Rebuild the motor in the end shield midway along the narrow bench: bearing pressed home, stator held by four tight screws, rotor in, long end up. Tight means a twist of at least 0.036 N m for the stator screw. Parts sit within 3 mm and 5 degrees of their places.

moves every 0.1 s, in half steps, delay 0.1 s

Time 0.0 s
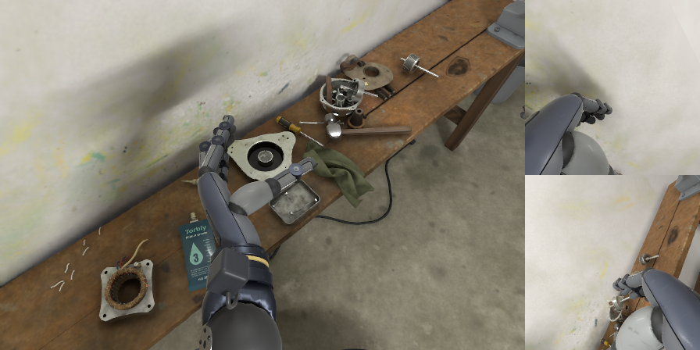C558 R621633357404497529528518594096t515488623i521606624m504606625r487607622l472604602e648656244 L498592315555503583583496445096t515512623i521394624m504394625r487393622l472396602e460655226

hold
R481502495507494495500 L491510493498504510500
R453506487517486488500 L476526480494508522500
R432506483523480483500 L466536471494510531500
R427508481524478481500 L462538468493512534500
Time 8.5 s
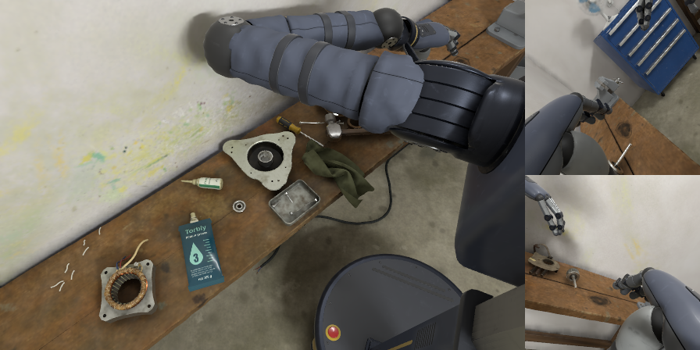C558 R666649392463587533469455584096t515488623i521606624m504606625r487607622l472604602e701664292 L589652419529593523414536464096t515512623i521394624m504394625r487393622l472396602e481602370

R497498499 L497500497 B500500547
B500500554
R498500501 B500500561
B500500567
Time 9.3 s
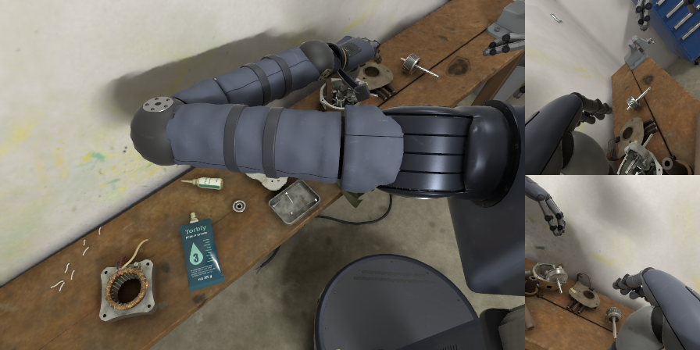C558 R624649410453587517440455566096t515488623i521606624m504606625r487607622l472604602e694664330 L543652406519593532433536435096t515512623i521394624m504394625r487393622l472396602e461602320

L497500499 B500500583
B500500583
B500500583
B500500582
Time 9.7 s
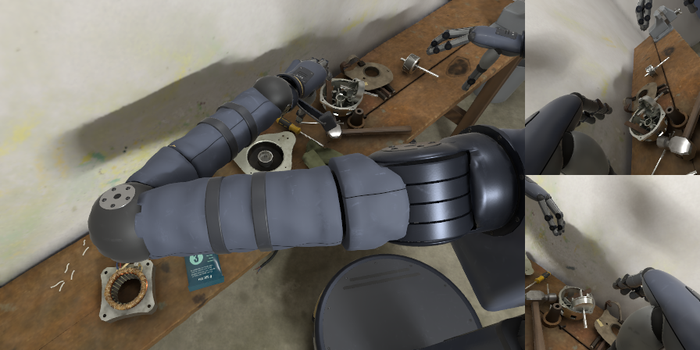C558 R594649412450587505426455549096t515488623i521606624m504606625r487607622l472604602e682664353 L516652389510593536451536420096t515512623i521394624m504394625r487393622l472396602e458601285

B500500580
B500500577
B500500573
L503498501 B500500568
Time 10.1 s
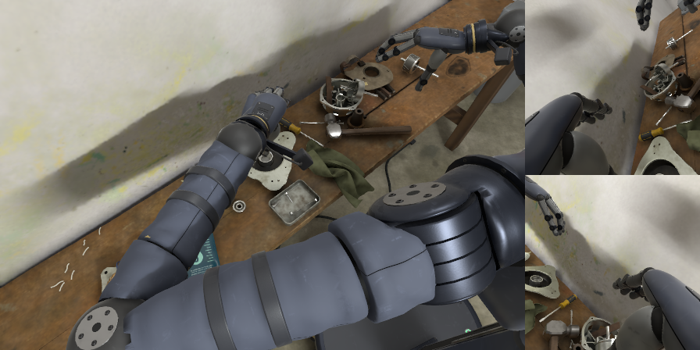C558 R567649408451587493416455531096t515488623i521606624m504606625r487607622l472604602e666664370 L496652367502593537471536411096t515512623i521394624m504394625r487393622l472396602e464601253

B500500562
B500500555
B500500548
B500500541
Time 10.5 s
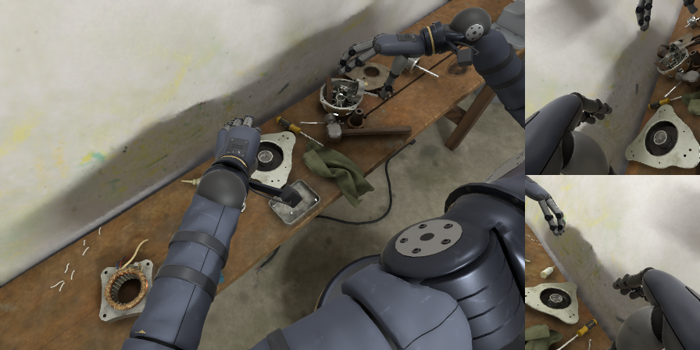C558 R548649401453587485412455516096t515488623i521606624m504606625r487607622l472604602e652664381 L486652349495593537486536408096t515512623i521394624m504394625r487393622l472396602e472602231

B500500534
L501500502 B500500525
R503500501 B500500516
L502500504 B500500507
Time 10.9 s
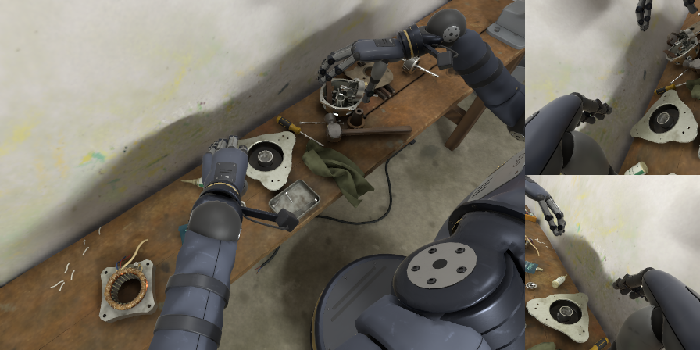C558 R539649397454587481411455509096t515488623i521606624m504606625r487607622l472604602e645664385 L482652340492593537494536407096t515512623i521394624m504394625r487393622l472396602e478602222

L501500502
hold
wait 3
Li501500500m501500500r500516501l500505502
Li502500500r500543492l502529507
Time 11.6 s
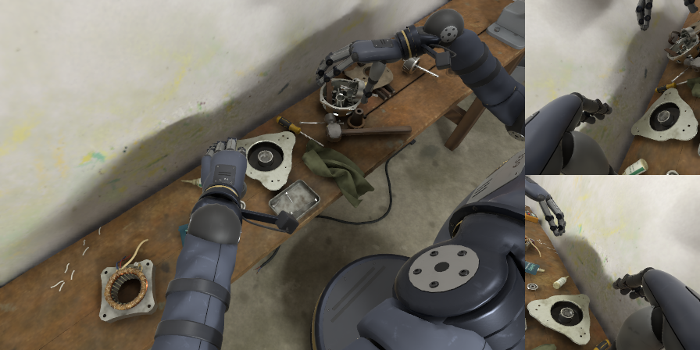C558 R539649397454587481411455509096t515488623i521606624m504606625r487607622l472604602e645664385 L482652340492593537494536407096t515512623i521394624m504394625r487394622l472396602e478602221

Lm502500500r502562465l506558491
Li502500500r503548448l507559463
Ll505533455
Lr501504480l501507467
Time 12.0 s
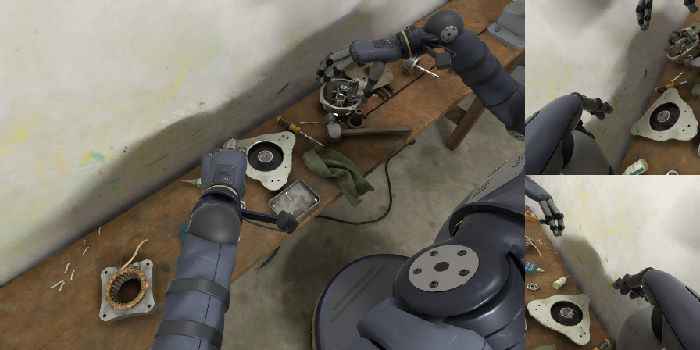C558 R539649397454587481411455509096t515488623i521606624m504606625r487607622l472604602e645664385 L482652340492593537494536407096t515512623i523395624m506394625r490459580l479461583e478602221

Ll500500489
L500502500t500498501i500504501m500502500r500500495l500500495
L498518505496500502500t500489501i500514501m500511500
L497542512492500501500t500489501i500514501m500512500
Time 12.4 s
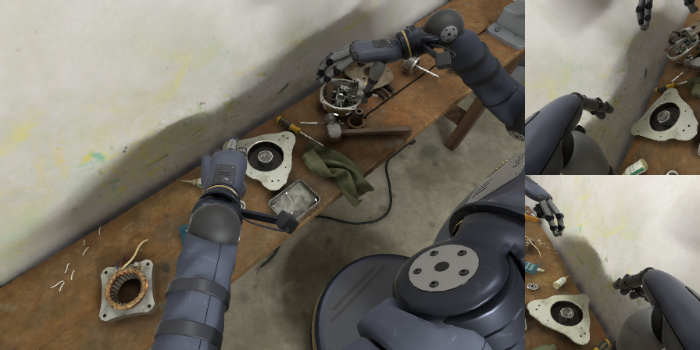C558 R539649397454587481411455509096t515488623i521606624m504606625r487607622l472604602e645664385 L481652340492593536494536407096t515511623i524397625m506395625r490460568l479462561e477603222

L496568521486502504500t500486501i500511500m500512500
L493586525483502505500t500488500i500510500m500512500
L492592527483502505500t500488500i500511500m500512500
L492590527483502505500t500488500i500511500m500512500
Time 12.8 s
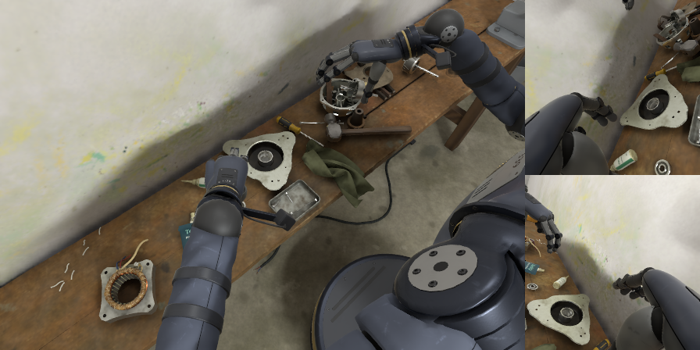C558 R539649397454587481411455509096t515488623i521606624m504606625r487607622l472604602e645664385 L480668344490596526492526404066t515494625i524414626m506412625r490460566l478461560e475615231

L495578524485502504500t500498500i500500499m500501500
L495562519486500504500t500486499i499505499m500506499r500499498l501499498
L498536510t500497500i500503500m500505500r500499500l501500500
L500512504t500497500m500505500
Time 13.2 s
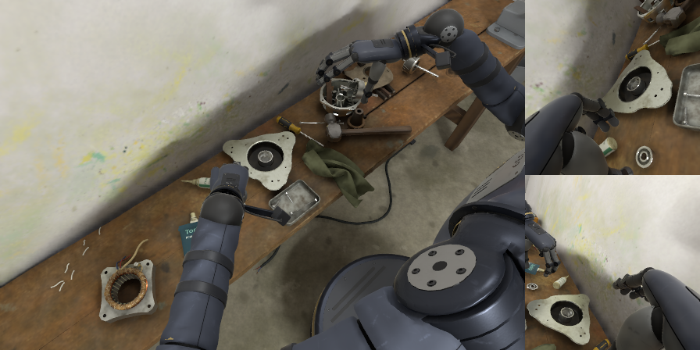C558 R539649397454587481411455509096t515488623i521606624m504606625r487607622l472604602e645664385 L479683348488598516491515402047t515483624i523421625m506420625r490460565l479461559e474624239

L500502500t500494499i500504500m500503500
Lt500501500i500501500m500501500
L500500500498500501500t500501500
L498510501491500495500i500498500
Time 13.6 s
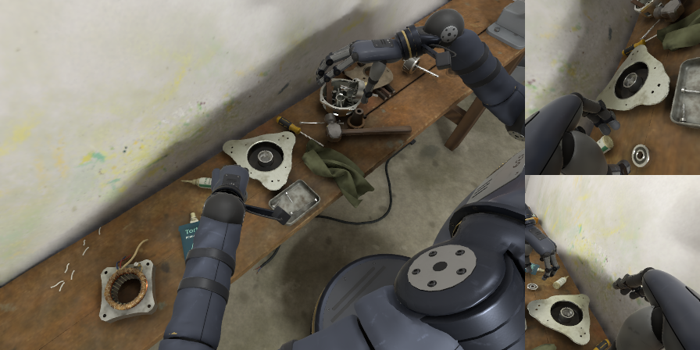C558 R539649397454587481411455509096t515488623i521606624m504606625r487607622l472604602e645664385 L479684349487598516491515402040t515480624i524425625m506424625r490459566l479461560e474625239

L496524502486500488500i500499500
L497534503482500484500
L499538503480500484500
L499534503486500488500
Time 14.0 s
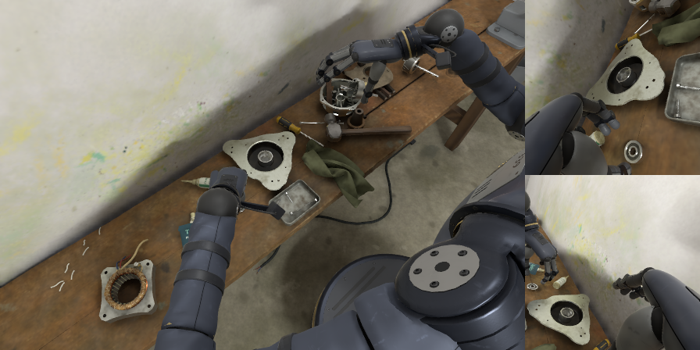C558 R539649397454587481411455509096t515488623i521606624m504606625r487607622l472604602e645664385 L479690349496600505491505400043t515482624i524424625m506424625r490459566l479461560e473627245

L498530501493500494500
L500524500
L500520500
L500512500
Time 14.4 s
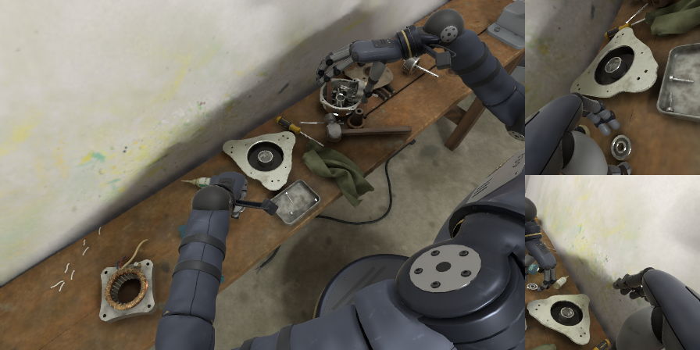C558 R539649397454587481411455509096t515488623i521606624m504606625r487607622l472604602e645664385 L479696349500600500491500400043t515482624i524424625m506424625r490459566l479461560e473629247

hold
hold
Lt500497500i500502500m500502500
L500500500t500495500i500505500m500505500
Lt500495500
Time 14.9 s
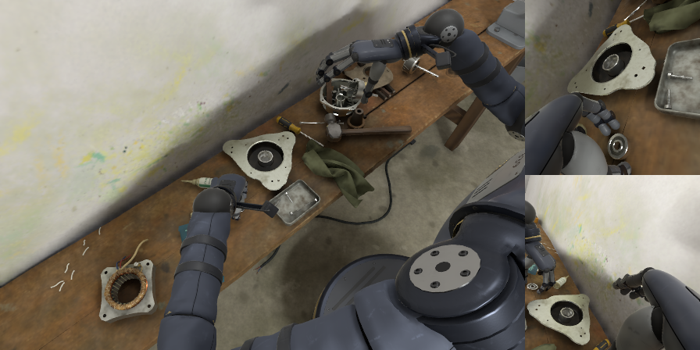C558 R539649397454587481411455509096t515488623i521606624m504606625r487607622l472604602e645664385 L479697349500600500491500400039t515480624i524426625m506426625r490459566l479461560e473629247

Lt500496500i500505500m500505500
Lt500496500i500505500m500505500
Lt500496500m500505500
Lt500496500i500505500m500505500
